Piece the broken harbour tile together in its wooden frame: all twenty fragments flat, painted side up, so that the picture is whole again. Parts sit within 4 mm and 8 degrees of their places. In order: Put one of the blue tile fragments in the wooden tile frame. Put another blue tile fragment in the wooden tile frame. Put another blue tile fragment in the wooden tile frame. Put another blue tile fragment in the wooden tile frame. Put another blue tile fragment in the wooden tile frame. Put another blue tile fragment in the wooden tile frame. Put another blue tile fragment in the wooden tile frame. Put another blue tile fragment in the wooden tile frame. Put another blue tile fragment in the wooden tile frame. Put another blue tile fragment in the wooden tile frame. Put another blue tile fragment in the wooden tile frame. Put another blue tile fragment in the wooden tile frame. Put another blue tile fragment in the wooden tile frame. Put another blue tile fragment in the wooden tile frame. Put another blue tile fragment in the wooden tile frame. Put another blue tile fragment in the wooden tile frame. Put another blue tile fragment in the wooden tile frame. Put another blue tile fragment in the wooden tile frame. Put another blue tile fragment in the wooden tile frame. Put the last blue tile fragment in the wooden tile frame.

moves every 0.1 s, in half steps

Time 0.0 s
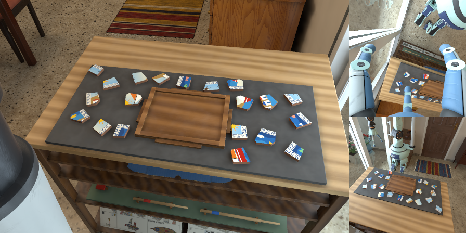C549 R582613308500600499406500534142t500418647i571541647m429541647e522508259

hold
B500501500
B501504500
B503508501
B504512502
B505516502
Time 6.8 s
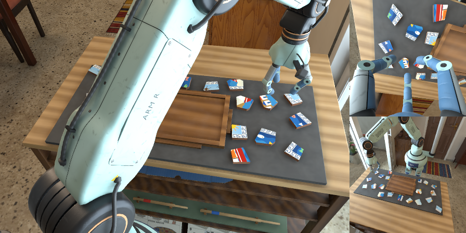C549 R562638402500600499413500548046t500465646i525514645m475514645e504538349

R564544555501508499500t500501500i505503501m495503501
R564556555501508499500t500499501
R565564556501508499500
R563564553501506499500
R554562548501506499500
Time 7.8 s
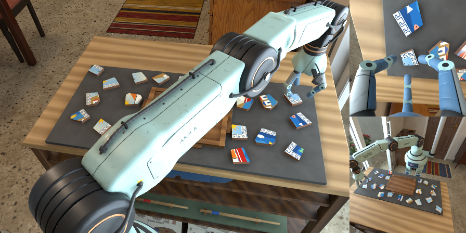C549 R586663423499600499418500557052t500466647i530517646m470517646e524588364

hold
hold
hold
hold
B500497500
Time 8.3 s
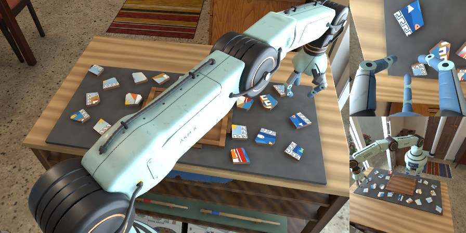C549 R586663423500600500418500557052t500466647i530517646m470517646e524588364

B501491500
B501483500
B502479500
B502481500
B501489500
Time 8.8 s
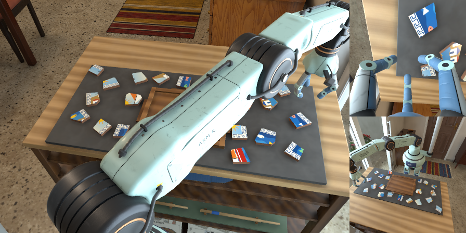C549 R595664421500600500418500557052t500466647i530517646m470517646e532588362

hold
hold
hold
hold
hold
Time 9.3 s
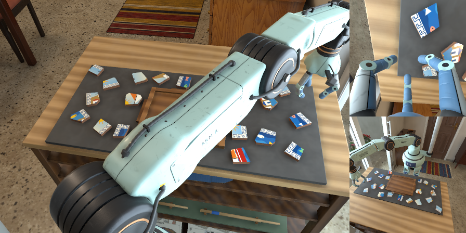C549 R595663421500600500418500557052t500466647i530517646m470517646e533588362

hold
R496498502
R485490510
R468482525
R448492541500498500500
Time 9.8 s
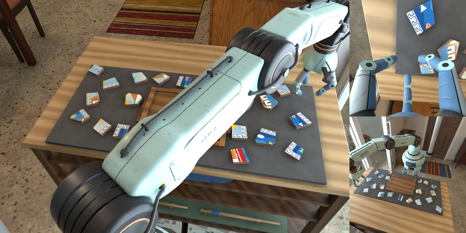C549 R592661424500600500418500557052t500466647i530517646m470517646e531584363

R432510552
R446524543
R465532525499498501500
R486534512
R497530503
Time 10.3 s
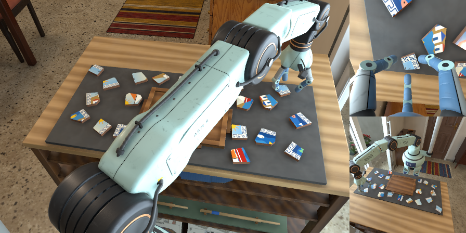C549 R580667432500600499417500556052t500466647i530517646m470517646e525585368

R500524500
R500520500
hold
hold
R500500500
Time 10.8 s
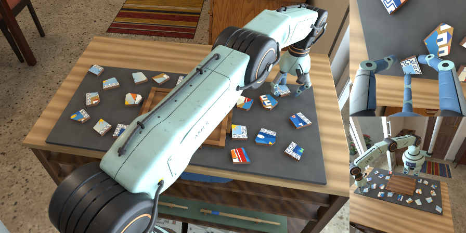C549 R580672433499600499417500556053t500466647i530517646m470517646e525588369

hold
R500498500m501499500
R500490500
R500478500
R499468501
R496466504
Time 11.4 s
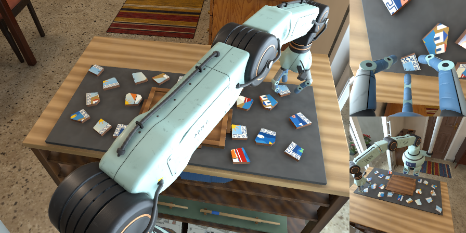C549 R580667433500600499417500556052t500466647i530517646m471517646e525585368

R495484506
R496508504
R499524501
R500528503
R501526501501502499500
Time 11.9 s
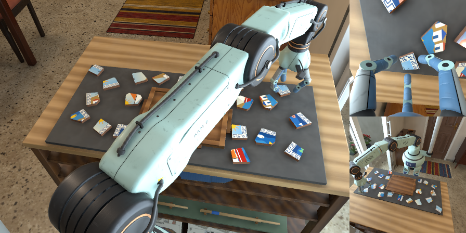C549 R579669434499600499417500556052t500466647i530517646m471517646e525587369

R500520500
hold
hold
R500500500
hold
Rt500506500i496498500m504498500
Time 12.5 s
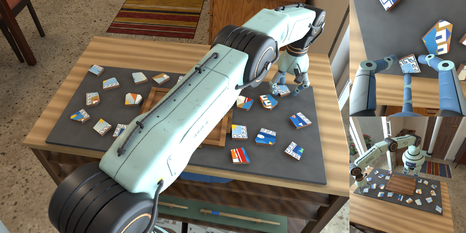C549 R579672434500600500417500556052t500466647i530517646m471516646e525587369

hold
Rt500506500i496498500m504498500
Rt500506499i496498500m504498500
Rt500500499i496498500m499500500
Ri496498500m499500500
Rt500503499i499499499m503498499
Rt500507499i495497498m508495498
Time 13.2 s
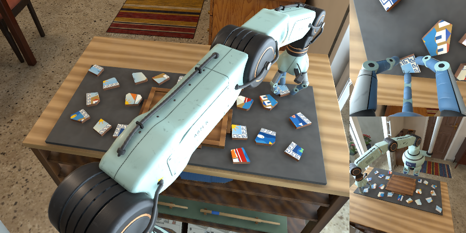C549 R579671434500600500417500556042t500472646i524514647m474515647e525587369

Rt500508498i494496497m509495497
Ri494496498m507496498
Rt500505499i495497498m506497498
Ri494496498m507496498
Rt500504499i492496497m508496497
R500502500t500505498i491495497m509495496
hold
R500500500
hold
R500498500t500504498i493496497m508496497
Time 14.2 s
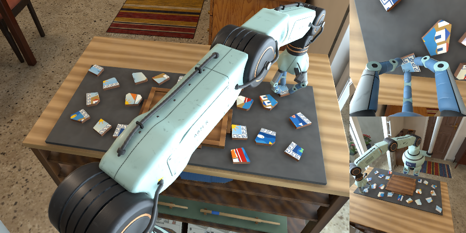C549 R579671434500600500417500556032t500478645i522512646m478513646e525587369

Rt500503499i495497498m506497498
R500496500
hold
R500496500
R500496500
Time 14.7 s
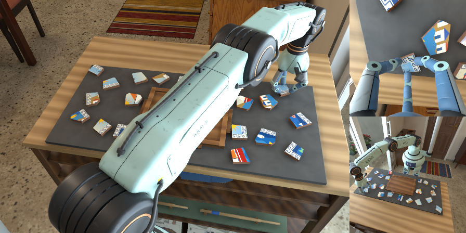C549 R579670434500600500417500556032t500478646i522512646m478512646e525586369

R500492500
R497486500
R482476499500510500500
R462468500500522500500
R432464499500538500500
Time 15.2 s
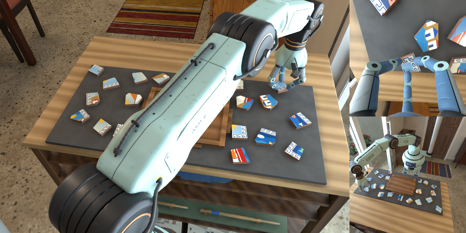C549 R575665434500600500422500563032t500478646i522512646m478512646e522578369

R405464496499554501500
R381476495499566501500t500504498i493496497m507496497
R365492494499576501500t500505498i492496497m508495497
R358500496499580501500i491496496m509495496
R358500496499580501500t500506498
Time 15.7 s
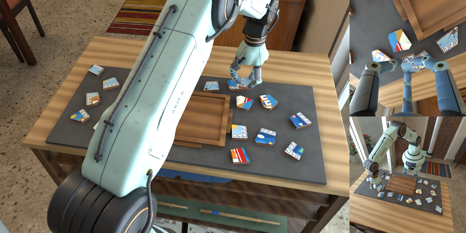C549 R543660433500600500474500597032t500477645i522512646m478512646e505553368

R361500496499578501500
R361500496499580501500
R360500497499580501500
R363500497500580503500
R363502497500580503500
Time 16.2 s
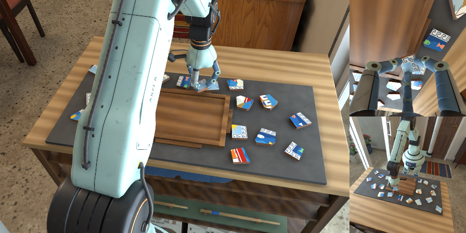C549 R505660431501600500546500589032t500478646i522512646m478512646e486541367

R364502496499578501500
R381500498500568500500
R402500499500556500500
R438508499500538503500
R463516498500524503500
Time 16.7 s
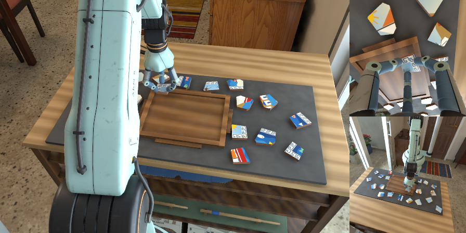C549 R476661430501600500587500550032t500478646i522512646m478512646e473538367

R484520499
R494518500
hold
R501504501t500505498i493496497m507496497
Rt500503499i495497498m506497498
